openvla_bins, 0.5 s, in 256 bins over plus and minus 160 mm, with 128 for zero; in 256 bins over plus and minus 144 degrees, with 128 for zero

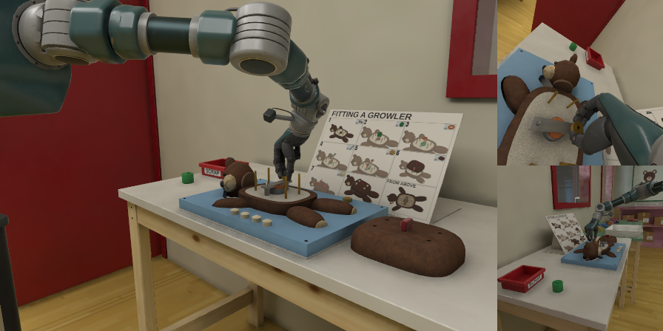R 102 24 1043, 3 98 18, -37 -16 91, 16, tips 16 29 124, 24 60 126, 6 61 125, -10 42 56, -22 42 51. Base. Camera 308, -2 -98 -20

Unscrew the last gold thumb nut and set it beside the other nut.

130 127 128 127 76 118 4 127 127 128 128 128 128 128 129 129 128 129 128 128 128 128 128 128 128
